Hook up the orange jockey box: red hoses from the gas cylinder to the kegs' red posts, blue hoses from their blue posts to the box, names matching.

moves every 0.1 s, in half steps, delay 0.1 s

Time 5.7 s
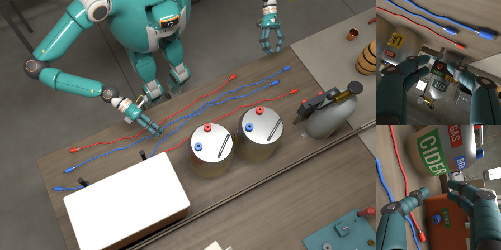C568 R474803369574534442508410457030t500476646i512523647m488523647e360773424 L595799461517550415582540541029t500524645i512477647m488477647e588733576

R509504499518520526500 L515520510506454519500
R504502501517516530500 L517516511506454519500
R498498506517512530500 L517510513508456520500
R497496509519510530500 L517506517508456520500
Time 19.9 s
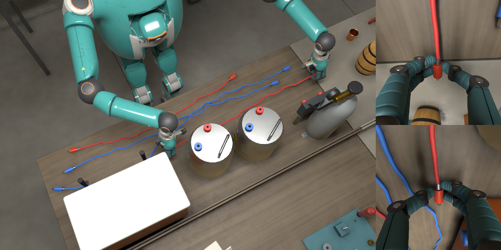C568 R481827359493599488550493413009t500486644i512511646m488514646e415764394 L642821444515599499469506595009t500513645i512489646m488486647e586754502

R509444518502512472500e450484490 L479456492501524498500
R510434527502516468500 L476456491503528499500
R512430532501516465500 L472458489502530501500
R512426535501516465500 L471460486502530501500
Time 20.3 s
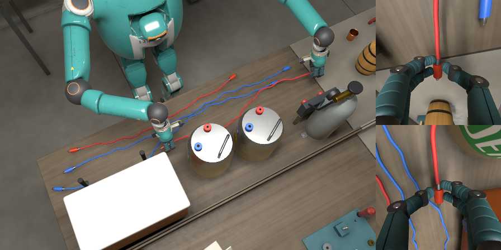C568 R484813365515598488537483409009t500486644i512511646m488514646e402762393 L637812442516599497489505599009t500513645i512489646m488486647e588749507

R514426535503516466500 L468464483502530501500
R517426534503516466500 L466468482502532501500e503478508
R520426534501516465500 L466474482502532501500e501480507
R521426530501516465500 L466476482502530501500
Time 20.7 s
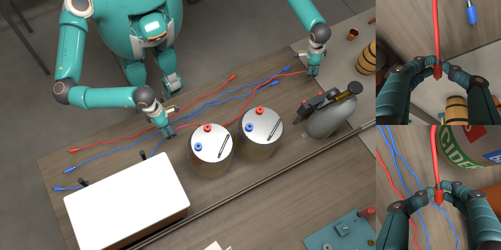C568 R488796372539591485519477405009t500486644i512511646m488514646e393761393 L630804438515599494513504599009t500513645i512489646m488486647e588744509

R524426524501516465500 L466480482502530501500
R526430519503516466500 L466486479502532501500
R530430512503516466500 L466488478500530500500
R532432506501516465500 L466488478500530500500
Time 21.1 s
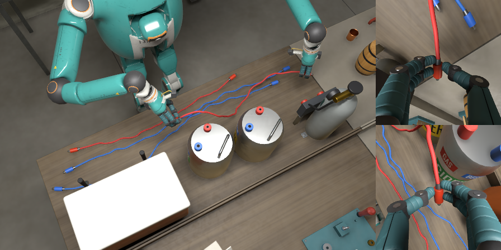C568 R494780376559578480500475403009t500486644i512511646m488514646e390761393 L622801434514599492536503593009t500513645i512489646m488486647e588743509

R534436503501516465500 L468492478502532501500
R537440496501516465500e506506501 L471494477502532501500
R539444487501516465500 L473496478502530501500
R539448483501516465500 L473496476502530501500
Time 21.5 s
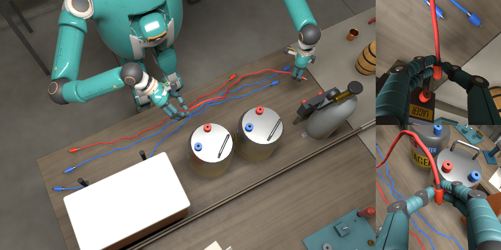C568 R503765375575560472482478404009t500486644i512511646m488514646e392763393 L616799429511599490557502582009t500513645i512489646m488486647e588743507

R538456480501516465500 L478498476501532498500
R538462476499516464500 L481500475501532498500
R535472472501516465500 L484502477502530501500
R533478471501516465500 L489502477502530501500
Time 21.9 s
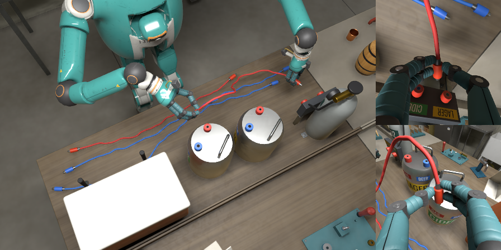C568 R511756370584540463465486407009t500486644i512511646m488514646e397770395 L611799424509599488575501566009t500513645i512489646m488486647e587744503

R531488472501516465500 L493502477502530501500
R524498476501516465500 L497504479503528499500
R516506481501514470500 L500504482501524498500
R510510489499512478500 L502502486500520500500
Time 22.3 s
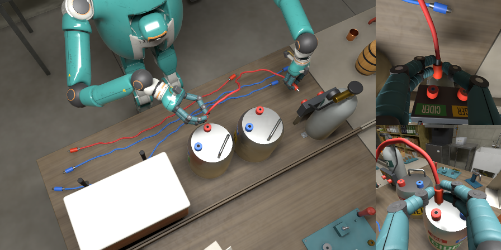C568 R516755364586519453453498412009t500486644i512511646m488514646e402782400 L610800419507599488587500549009t500513645i512489646m488486647e585745498

R504506495499508488500 L503500493500512500500
R501502498500502496500
R500500500
hold
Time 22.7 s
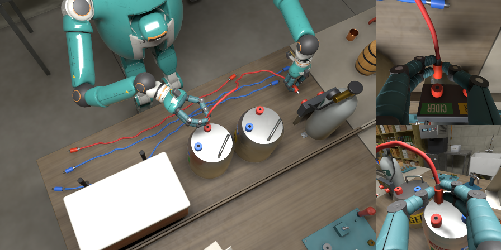C568 R517756363586514451450500413009t500486644i512511646m488514646e403786402 L611800418507599487590500544009t500513645i512489646m488486647e585745497

hold
hold
hold
R503516504 L506504492500502500500
R506532510499500497500 L510508483498504499500
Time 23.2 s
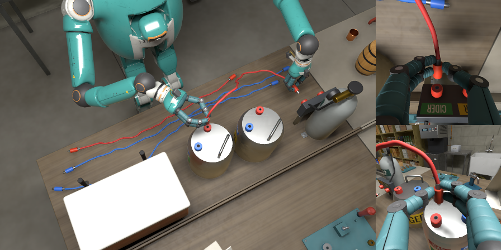C568 R517757364586514451450500413009t500486644i512511646m488514646e403787403 L611800417506599487590500543009t500513645i512489646m488486647e585745496

R506538510497500496500 L513508477498504499500
R506534507497500496500e495524515 L513504477498504499500
R505530504 L511502481
R502526501 L508500484
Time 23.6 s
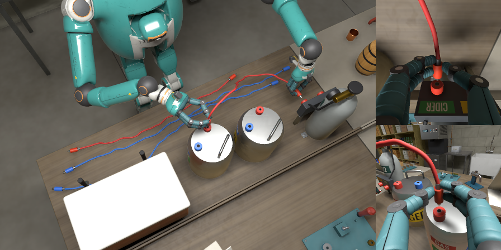C568 R518765365586512450450500413009t500486644i512511646m488514646e403793406 L614802413506599486591500541009t500513645i512489646m488486647e582746491

R500520500 L507498486498500499500
R500514500 L505500489
R500512500 L505500489
R500512500 L505500489
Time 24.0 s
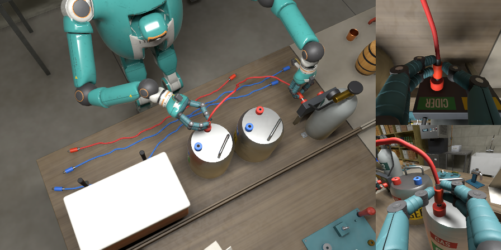C568 R518768365586512450450500413009t500486644i512511646m488514646e402795408 L615802410506599485591500541009t500513645i512489646m488486647e581747487

hold
L503500495
hold
hold
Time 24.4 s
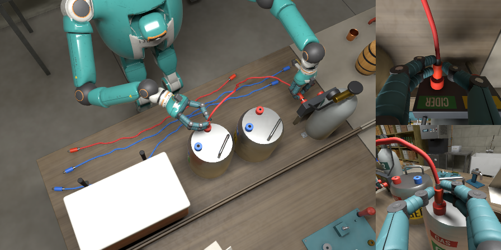C568 R518769366586511450450500413009t500486644i512511646m488514646e402795408 L615801409506599485591500541009t500513645i512489646m488486647e580746486

hold
hold
hold
R502510496 L503500495
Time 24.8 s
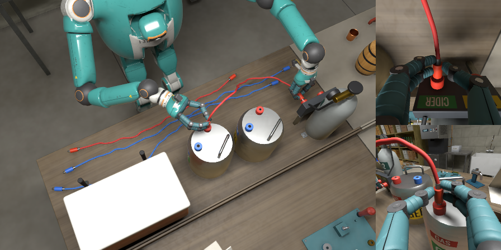C568 R518769366586511450450500413009t500486644i512511646m488514646e402795408 L615802409507599485591500541009t500513645i512489646m488486647e580747486

R503516495 L504500491498500499500
R503518495503502504500 L505500489
R502520492505502504500 L504500486
R502524490505502504500 L505500485496500498500
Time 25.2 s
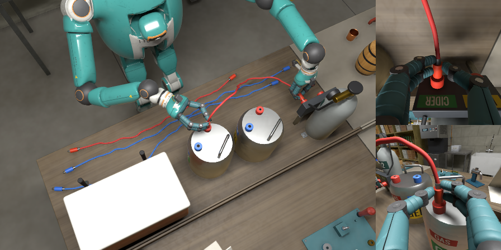C568 R518770365586512450450500414009t500486644i512511646m488514646e402795409 L615802409507599485591500541009t500513645i512489646m488486647e579747484

R503528488505502504500 L506500483
R503530488504502506500 L507500481
R502530486504502506500 L506500478496500498500
R501536485506502507500 L505500480
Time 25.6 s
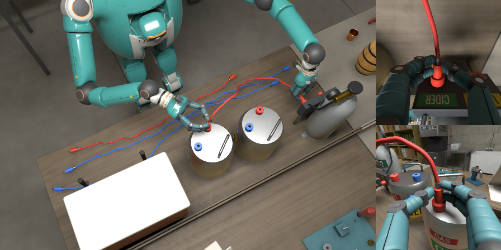C568 R518771365586513450450500414009t500486644i512511646m488514646e403795409 L616802408507598484591500541009t500513645i512489646m488486646e578747483

R501540483 L506500478496502498500
hold
hold
hold
R502518492 L502500492
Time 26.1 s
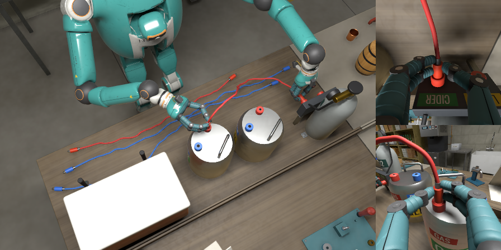C568 R518771365586513450450500413009t500486644i512511646m488514646e403795409 L616802407507598484591500541009t500513645i512489646m488486646e578747482

R501500498e502488490 L499500502
R500498500 L498500504
L499500502
hold
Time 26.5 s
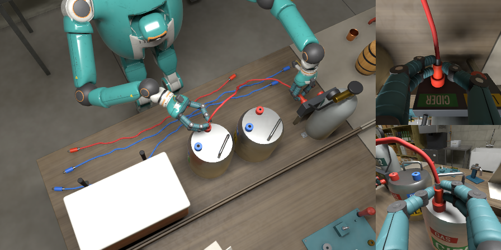C568 R518771365585517450449500414009t500486644i512511646m488514646e403794407 L616802408508598483591500540009t500513645i512489646m488486646e581747486

hold
hold
R500502500 L501500498t500477488
R500504500t500516492i500489494m500487494 L502500496t500484492i500512494m500514494
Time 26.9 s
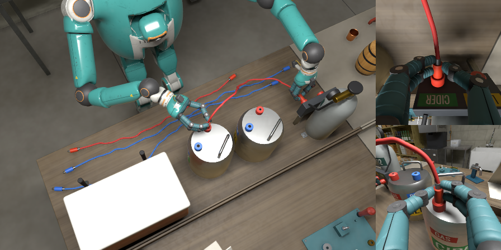C568 R518771365585517450449500414009t500486644i512511646m488514646e403794407 L616802408508598482591500540009t500513645i512489646m488486647e580747486

R498504499t500501498i500502498m500499498 Lt500498498i500500498m500502498
R494504504502500501500t500491501i500511500m500508500 L501494498t500508501i500491500m500494500
R478500514t500489501i500512501m500509500 L499476502t500509501i500490501m500493500e503482508
R460496523501500503500t500490502i500511502m500509501 L497460507499498502500t500509501i500490501m500493500e505474513
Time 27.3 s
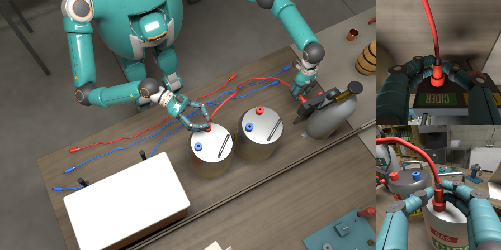C568 R517771366585517450449500414017t500482644i512516645m488517646e401794408 L616800408508598482591500540016t500517645i512485646m488483646e581745487

R457494522502500510500t500495501i500505501m500504501 L495466511501492503500t500504500i500496500m500497500
R458494518504498520500t500499500m500501500 L495478511500484504500t500501500i500499500
R441498517507496528500 L495486515501474507500
R420502515506496534500 L495484520501470507500
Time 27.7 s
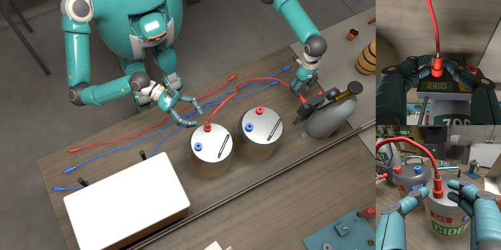C568 R507769371583527451450497414030t500475646i512523647m488523647e392789404 L615793410507598483587502548027t500523645i512478646m488479646e582742489

R405506510505496536500e419436480 L492482523500468509500
R398514505506496534500e412436490 L493486525500466509500
R395518497507496532500 L494490528502466510500
R398524492508496530500 L494496528502468510500
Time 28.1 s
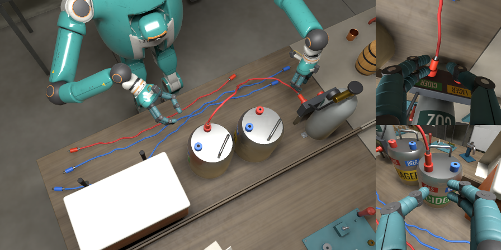C568 R486771372575549455454488412030t500476645i512523647m488523646e373776402 L613789415505599485572507569027t500522645i512479647m488479646e584740494

R400524486506496529500 L494496528500468509500
R402526483505496527500 L494500531501468507500
R399526479505496527500 L494504532502466510500
R402528478505496527500 L492508532502466510500
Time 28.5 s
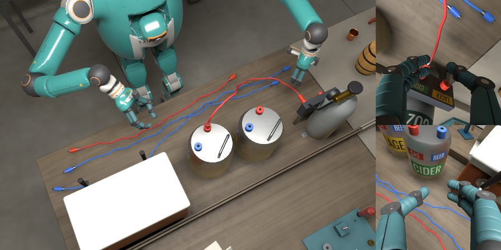C568 R463777369564565459460483410030t500476645i512523647m488523646e356766408 L612789422502599487552510585027t500522645i512479647m488479646e586740501

R404530475506498525500 L493512530500468509500
R405532471506498525500 L494514528500468509500
R407532467506498525500 L495516529502466510500
R406532465505498527500 L494518528502466510500
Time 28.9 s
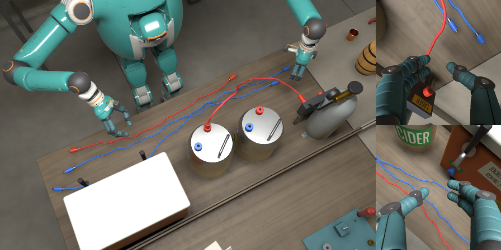C568 R441784363551578463466479408030t500476645i512523647m488523646e344758415 L610791428498599487528513595027t500522645i512479647m488479646e588741507

R410532462504496524500 L494522526500468509500
R410534460504496524500 L494524526501468507500e504498529
R409536457505498527500 L493524523501468507500
R411536454505498527500 L494526522502466510500
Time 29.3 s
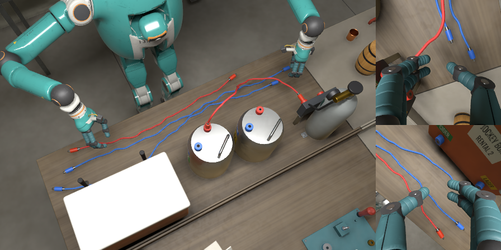C568 R420792355536587468473477407030t500476645i512523647m488523646e340753419 L609795434495599487502513599027t500522645i512479647m488479646e589741514

R416538454505498527500 L493530519502466510500
R417538450504498529500 L494530517500468509500
R419538446503496530500 L493530514500468509500
R422540446503496530500 L492530512500468509500
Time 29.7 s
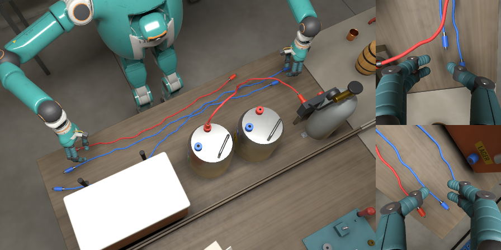C568 R400801344518594472480476405030t500476645i512523647m488523646e342753417 L608802439492599486476511596027t500522645i512479647m488479646e589743518

R428544442504498533500 L493532510500468509500
R435544441505498536500 L494532508501468507500
R450544446507496537500 L493532506501468507500
R467540453505496536500 L492534503501470507500
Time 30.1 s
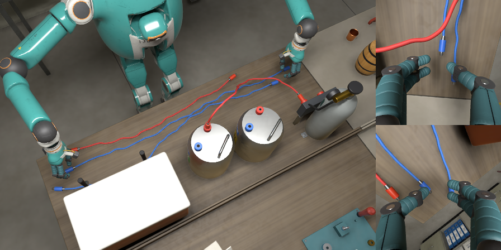C568 R384811332494597477489476403030t500476645i512523647m488523646e351757409 L606809440489598485452508587027t500522645i512479647m488479646e589746521

R483532466503498532500 L488540501502480505500
R495522478503498526500 L485544499501492503500
R501512489502498514500 L490528498
hold
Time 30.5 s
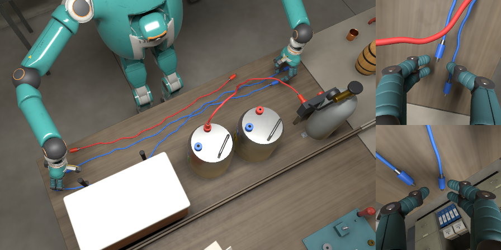C568 R381817326474595480497479402030t500476645i512523647m488523646e360760403 L603817440488598484441506581027t500522645i512479647m488479646e589749521

R500500500
hold
L500502500
L499514497501504498500t500497499i500503499m500502499
